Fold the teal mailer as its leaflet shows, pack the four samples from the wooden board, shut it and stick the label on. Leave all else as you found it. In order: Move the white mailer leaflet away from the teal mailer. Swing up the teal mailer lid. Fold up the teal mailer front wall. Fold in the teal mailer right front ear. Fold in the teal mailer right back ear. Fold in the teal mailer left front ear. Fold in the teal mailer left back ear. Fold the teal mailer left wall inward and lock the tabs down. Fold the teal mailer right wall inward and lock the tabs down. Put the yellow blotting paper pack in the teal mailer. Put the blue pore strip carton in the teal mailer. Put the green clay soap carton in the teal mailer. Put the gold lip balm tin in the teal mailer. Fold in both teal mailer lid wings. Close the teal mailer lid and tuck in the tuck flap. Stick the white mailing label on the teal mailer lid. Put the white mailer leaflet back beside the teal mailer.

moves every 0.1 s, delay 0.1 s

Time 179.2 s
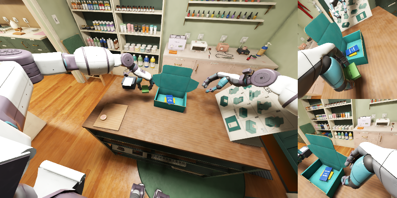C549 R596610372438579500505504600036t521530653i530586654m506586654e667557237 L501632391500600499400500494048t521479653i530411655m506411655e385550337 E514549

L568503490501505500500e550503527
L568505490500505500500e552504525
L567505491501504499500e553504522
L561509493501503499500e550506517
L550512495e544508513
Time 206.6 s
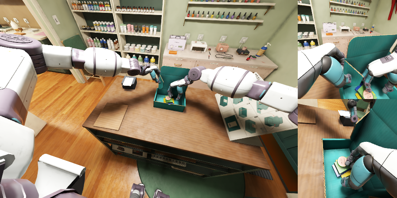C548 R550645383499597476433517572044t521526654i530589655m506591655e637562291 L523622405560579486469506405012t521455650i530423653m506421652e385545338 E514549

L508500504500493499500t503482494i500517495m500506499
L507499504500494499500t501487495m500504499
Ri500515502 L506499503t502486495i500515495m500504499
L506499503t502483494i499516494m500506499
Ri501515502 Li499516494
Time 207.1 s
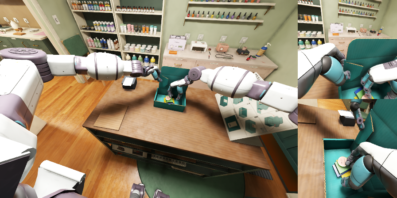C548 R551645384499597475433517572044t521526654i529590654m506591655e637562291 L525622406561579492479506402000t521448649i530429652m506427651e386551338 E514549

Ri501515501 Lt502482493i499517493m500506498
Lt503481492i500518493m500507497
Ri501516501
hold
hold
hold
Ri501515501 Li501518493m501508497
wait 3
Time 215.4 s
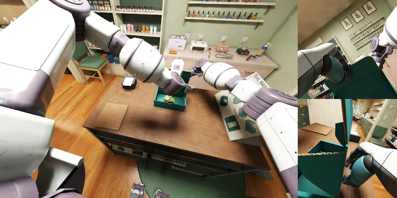C549 R557644407480595476407489536030t521533653i530583654m506583654e614574307 L547596392518564575486577438000t520448652i526432655m507431655e437525355 E514549

L499529495519500497500e503567505
L500530497514500497500e501556501
L500525499508500498500e499542499
Ri501501501 L501521500505500499500t504476490i502520492m500509496e499531498
Rt501500500 L500519499t501490497i501507498m500503499e498526497
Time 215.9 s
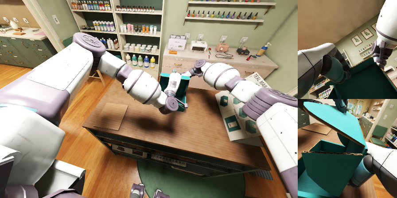C549 R557644406480595476407489536030t521533653i530583654m506583654e614574306 L546605389521541589491591460000t520450652i527433655m507432654e436549355 E514549

Rt502500500 L500520497t500499499i500499500m500499500e496524497
R500493501 L500519497496501502500t500498499e491519497
R499484501500500499500 L499517497493502502500t500496499m500502500e486514497
R498471501500498494500e507476502 L498511496491504502500t500495499m500504499
R496464499501497488500e507464505 L497509493489506503500t500495498i500503499m501504498
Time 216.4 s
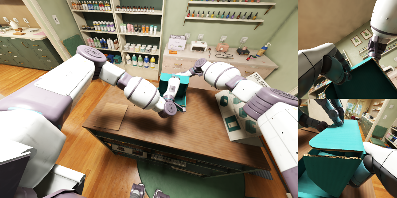C549 R557640406481595477407490536030t522533653i530584655m506583654e616570306 L546611387522543588490590458010t520456654i526427656m506425657e432557353 E514549

R494462497502496481500i500499499 L496509491488507504500t500498497i500499498m501502497
R493463496503495478500 L495509490488508504500t501495497i501502498m500507496
R494472493503496483500i500499499 L494510487489510503500t501497497i501498498m500506496
R495486489t499500500 L492512483490512503500t501502499i502494500m500503497e473488495
R498498486501500498500 L492516478493509502500t501509500i502491500m500496498e481496496
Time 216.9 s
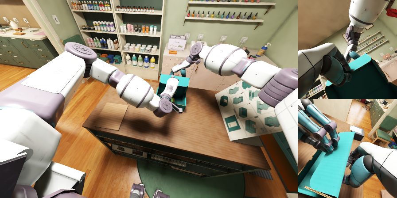C549 R556624404511597481406517530030t522533653i530583654m506583654e619553308 L544615381530558576479582446009t521455651i527427654m507425654e422552352 E514549

R498500486 L493518477t500512502i502491501m499492500e492505498
R497502486501500501500 L495522478m499492500e500515499
R497506485501500502500 L495525479m499494500e498526496
R497508487501500502500i500501501 L495527480m499496501e493535493
R497509488501500501500i500501501 L495527483m500497502e494534492
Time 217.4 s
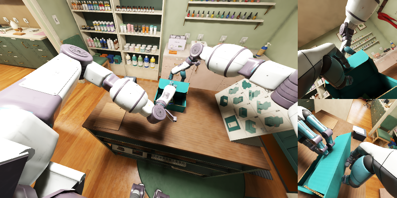C549 R554625398510598483406515531029t522533653i530582654m506583654e625553303 L540624370533561572475579445031t521467653i530417655m505416652e418560350 E514549

R497511489501499500500 L496528486e499526495
R498511491502499499500 L497528489m500499503e503520496
R499509495i500502501 L499521494
Lm500498503
Ri501503501
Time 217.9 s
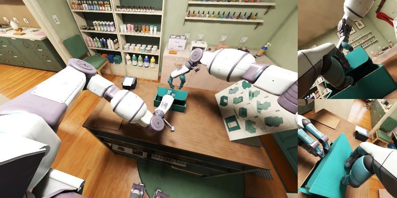C549 R553628394511598486406515531029t522533653i529582655m506583654e628554301 L539634363533561572475579445031t521468653i530417655m505417654e419569349 E514549

hold
Ri501503500 Lm500496502
R501503498500501499500 L500506500499501501500e496505498
R503505495500502498500 L500512496499503501500e490515494
R503507492501503497500i501503500 L500517494500504501500e489521492
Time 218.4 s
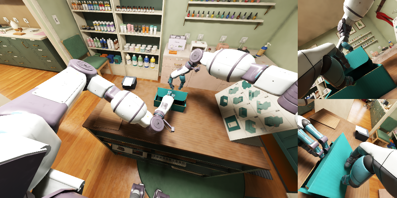C549 R553629393511598486406515532030t522533653i530583655m506583654e629554300 L539635363534561571474579444030t521468653i530417655m506417654e418572348 E514549

R501508493501502497500 L500519495m501496501e494518493
R501507494 L500516497500501500500e499512496
R500506495500499499500i500499501 L500515498e502508497
R500508495 L500516498m500496501e502508498
R499507496 L500514498e502507498
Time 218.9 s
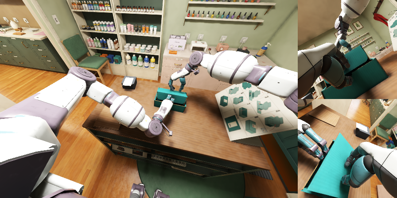C549 R553631390514598487408518534031t522533653i530586655m506583654e631554299 L539643360535561571473579445031t521468653i530417655m506416655e417578345 E514549

R500507497i500498500 L500512498
hold
Lm499497501
hold
Ri501499499
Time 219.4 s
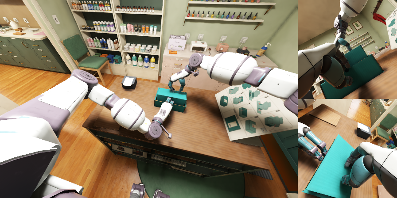C549 R553632389514598487408518534030t522533653i529584655m506583654e631554298 L539646359536561571473579446031t521468653i530417655m506415655e417580345 E514549

Ri501498499 L500502502
L498499496
L494496488
R501505499 L486490482m500498500e480506492
R502508497 L478485480m500502499e469506488
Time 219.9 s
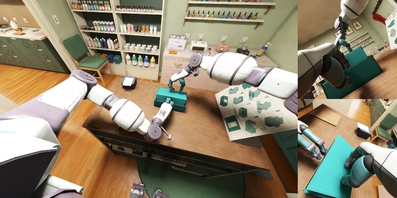C549 R553633389514598487408518534030t522533653i530582654m506583654e631554298 L536644354536561571472579445033t521468653i530417655m505413656e414581343 E514549

R501510496500500499500 L471481480m500503499e464499488
R500509496 L466480483m500503499e464490489
R500509497i500501501 L454485503502496499500e457484487
R500510497 L440493526503492499500e449481482
R500510498e500501500 L430497542505489498500e445480477
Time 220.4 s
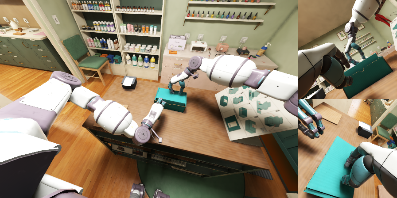C549 R553637388514598487408518534030t522533653i530582655m506583654e632556297 L516636353532560573476580445031t521468653i530417655m506416654e393576336 E514549

R499509499i499501500 L428497545505488498500e441488467
R499506499 L429496545506488498500
Ri499502500 L429498544505488499500
R500503499 L430498544505488499500e462484471
R501503500i500502500m500501501 L431500545505489499500e469482476
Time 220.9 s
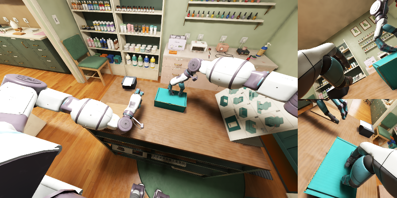C549 R553639387515598487408518534029t522533653i529582654m506583654e632556297 L480634376518552583488585449031t521468653i530417655m506416654e368569320 E514549

Ri501502501 L438505543504491499500e476486480
Ri501501500 L445512540503494499500e482492484
Ri501500500 L453517538e488494489
Rm500502501 L458521536e493496493
L473515524
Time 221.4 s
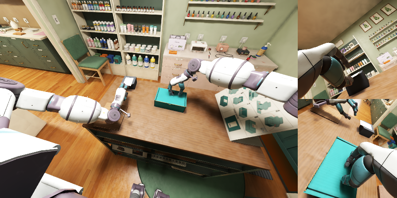C549 R553639387514598487408518534030t522533653i530584655m506582654e632556297 L452640396512548587494588452031t521468653i530417655m506416654e359564313 E514549

L489506510
Ri500499500m499503502 L500501501
hold
hold
hold
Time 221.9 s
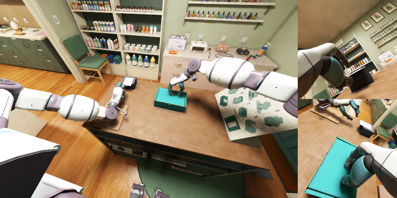C549 R553639387514598487408518534029t522533653i530583655m505582654e632556298 L449642399511548587494588452031t521468653i530417655m506416654e359564312 E514549

hold
Rm500503502
Rm500504502 L501500501
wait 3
R504489500m500505501 L504505514500497500500t500497500i500503500m500503500
R509475500 L507508528500496500500t501497500i500502500m500501500
R521466501m500501500 L508508534500497500500t501494499i500504499m500501500e520507519
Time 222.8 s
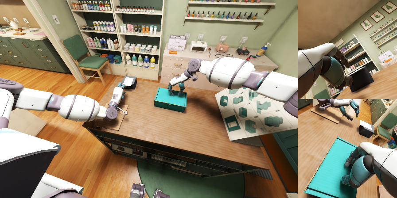C549 R554636387515598487408518534031t522533653i530583655m506586656e633554297 L450643402510548587495588452028t521466653i530418655m506418654e363567315 E514549

R532469499m500497499 L505506531499498500500t500498500i500502500m500502500
R538472497e517485484 L503504524t500501500i501500500m500499500
R536473497e516486485 L502502519t500498500i500501500m500501500
R524481499500501500500e510490491 L501501516t500500501i500501500m500501500
L500502515t500496500i500504500m500504500
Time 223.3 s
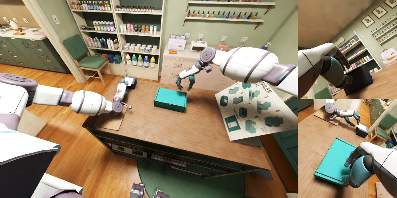C549 R570621386514598488408518534030t522533653i530583655m506584655e640548290 L452645415508549587496587452023t522463653i530420654m506419654e367568321 E514549

L501502510m500504500
Li500501500m500501500
Lt500494498i500503499m500501499
Lt500498500i500502500m500502500
Lt500497500i500504500m500504500
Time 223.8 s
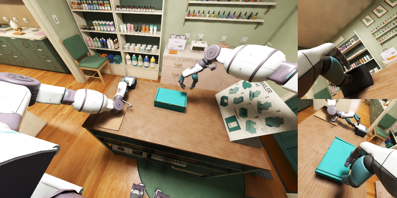C549 R570620386514598487408518535030t522533653i530583655m506584655e641547289 L452646418508549587496587451014t522458652i530425654m506422654e369568321 E514549

Lt500499501
Lt500497500i500504500m500504500
Lt500497500i500504500m500504500
Lt500496500i500504500m500504500
Li500499500m500504500
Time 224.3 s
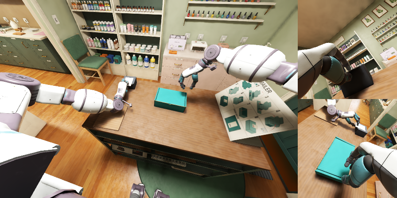C549 R570620386514598487408518535030t522533653i530583655m506584655e641547289 L452646418507549587496587451006t522455653i530429655m506428654e368568321 E514549

Lt500497500m500505500
Lt500496500m501500500
Lt500495500
Lt500498499i500502500m500502499
Lt500497498i500504499m500505498
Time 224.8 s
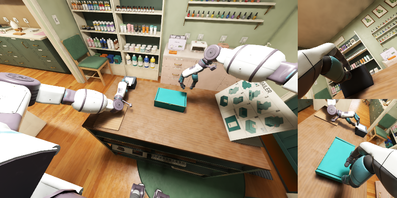C549 R570620386514598487408518535030t522533653i530583655m506584655e641547290 L452646418507549587496587451003t522451654i530428655m506428655e368568321 E514549

Lt500494497i500506498m500506498
Lt500493497
hold
Lm500505498
hold
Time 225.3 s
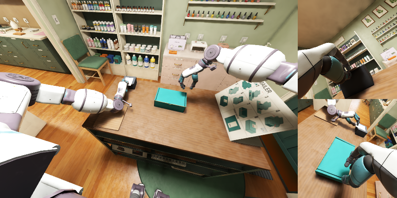C549 R570621386514598487408518535030t522533653i530583655m506584655e640547290 L452645418507548587496588452000t522450652i530430654m506430655e369568321 E514549

Lt501495499
hold
hold
L499490499504500500500
L499478497508500499500e497495498
L499467493510500499500e494493496
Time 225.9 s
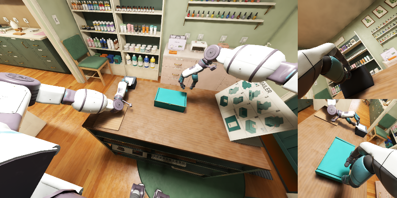C549 R570621386514598487408518535030t522533653i530583655m506584655e641547289 L452643418507545589496589455000t522449652i530431654m506431654e368567320 E514549

L500462488511500499500t500495498e492491494
L505460478511500499500e490493492
L512458470511501499500i499503499e491494493
L531468464508503499500e501500501
L550482462505504499500e514508512
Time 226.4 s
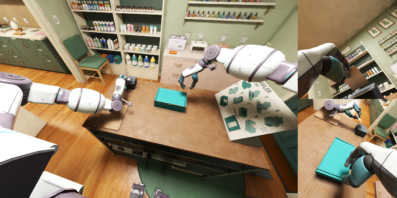C549 R571621386514598487408518535030t522533653i530583655m506584655e641548290 L455623409509529595497596471000t522449652i530431654m506432654e364564318 E514549

L564492462503505500500e526514521
L568496463501505500500e533517524
L568498464500505500500e537519525
L566498464500505500500e540520524
L565499463500505500500e543522523
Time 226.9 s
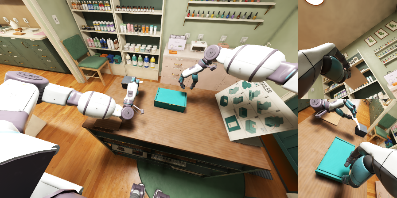C549 R570620386514598487408518535030t522533653i530583655m506584655e640547289 L486618390516526595496596474000t522449652i529431654m506432653e380572329 E514549

L566498463501505500500e541532514
L567498465500505500500e543535512
L566500469500505500500e548531513
L562502479e551522515
L556504491501503500500e549517513
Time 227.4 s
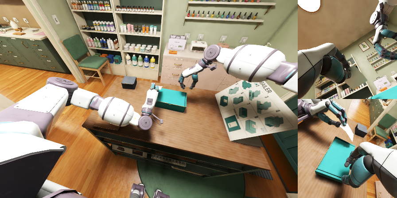C549 R570621386514598487408518535030t522533653i530583655m506584655e641547290 L520618373523526594494596474000t522449652i529431654m506433653e403586337 E514549

L549506501e545514510
L545510506e541513508
L543508509e541511507
L541507510e538509505
L526506506t499496499i500504499m500501500e524506502
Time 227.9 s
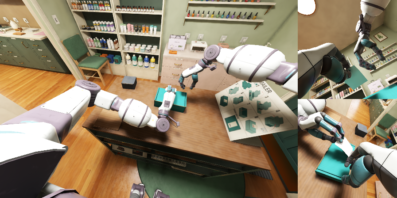C549 R571620386514598487408518535030t522533653i530583655m506584655e641547290 L544621374525525594494597476000t522449652i529431654m506433653e425593341 E514549

L511502502
hold
Lt500495498m500502499
Lm500503499
hold
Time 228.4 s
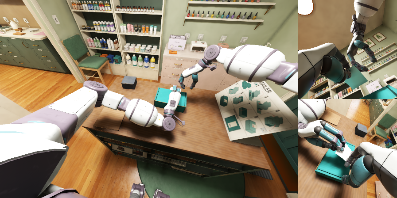C549 R571621386514598487408518535030t522533653i530583655m506584655e641547290 L549622376525526593493597475000t522449652i529432654m506432654e428594341 E514549

R499502501500499500500 L500503500
R487508506499498500500 L500514500498500500500
R474516511497496499500 L500525500496500501500e503510496
R467523514496495498500 L500529499493500502500e502510496
R470526513497495498500 L499525498489500503500e498506497
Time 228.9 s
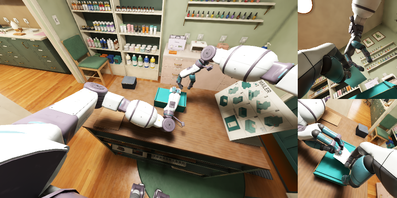C548 R564625389515598485407519531030t522533653i530583655m506584655e633551297 L549629375525529592493596472000t522449652i529432654m506433654e428597340 E514549

R481528507 L498518494483500505500e492501497
R492528500 L499513491479500506500e489496499
R499522497 L499506492485500504500
R500514498
R500510500
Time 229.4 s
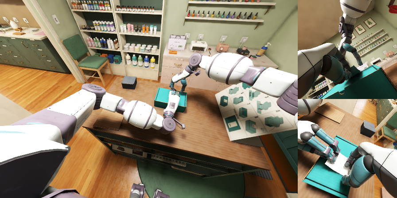C549 R557637391517597484406521527030t522533653i530583655m506584655e628556301 L548637372522553582486585449000t522450652i529432654m506433654e425596340 E514549

R500509501
hold
hold
Ri500502500
Rm500504502
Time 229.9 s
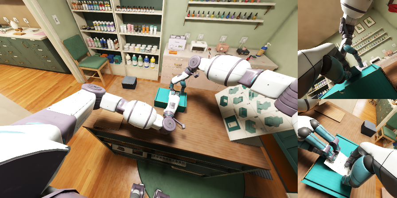C549 R557639391517597484406520527028t522533653i530582654m506581653e628557301 L548637372522553582486585449000t522450652i529433653m505432654e425596340 E514549

R501504500m500505503
Ri499502501
Rm500506503
Rm500507503 L500499501
hold
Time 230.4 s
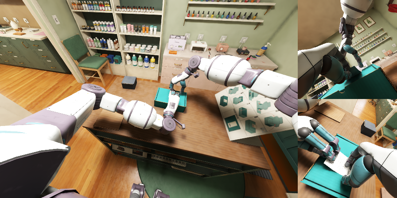C549 R557639391517597485406520527028t522533653i530582655m506580653e628557301 L548637372522553582486585449000t522450652i529433653m505432654e425596340 E514549

Ri500502500m500508503
hold
Rm499509504
Ri500502501
Rm499510504 L500498502496500501500t500497499i500501499m500501499
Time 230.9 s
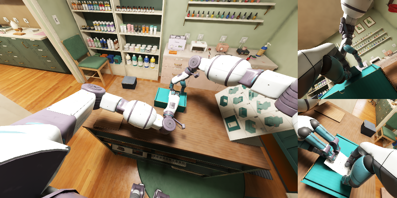C549 R557639391517597485406520527029t522533653i530583654m506581653e628557301 L548637372522553582486585449000t522450652i529433653m505432654e425596340 E514549

L501497504490500503500t500499500i500501500m500501500
Rm500511504 L502495507484500504500t500501500i500499500m500499500e494487506
L502495508481500504500i500499500e495484507
L502495508481500505500e495483507
Rm499512504 L502496508481500505500t500501500e496483507
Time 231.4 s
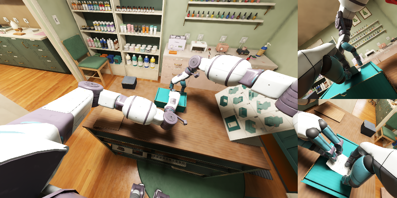C548 R557639391517597485406520528029t522533653i530584655m506581654e628557301 L548636374519570569482571432000t522451652i529432653m505431654e422591342 E514549

Ri500501500 L502497509480500505500t500503500i500497500m500497500e498483507
Rm499512504 L502498509480500505500t500509500i500493500m500492500e499484507
Ri501501499m499513504 L501499507481500505500t500513500i500491501m500490500e500485506
L501499504482500505500t499514501e501486506
Ri501500500 L499500498486500504500t499511501
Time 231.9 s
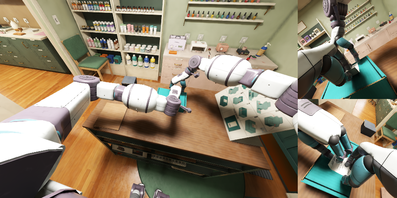C548 R557639391517597485406520528030t522533653i530584654m506582654e628557301 L549636376511590542477544413017t522461652i529424654m505423654e422583345 E514549

Ri500499500m500514504 L498500491492500502500i500498501
L496501486
Ri499499500m500514505 L495499484t500497500
L496500488t500495500
Rm499514505
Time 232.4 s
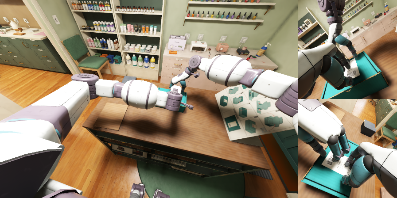C548 R557639391517597485406520528030t522533653i530584654m506582654e628557301 L547636370509594533476534409026t521468653i529421655m505421654e421584345 E514549

Rm499515505 L500501500t500497500
hold
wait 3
Rm499515504 L500502502
Rm499516505
hold
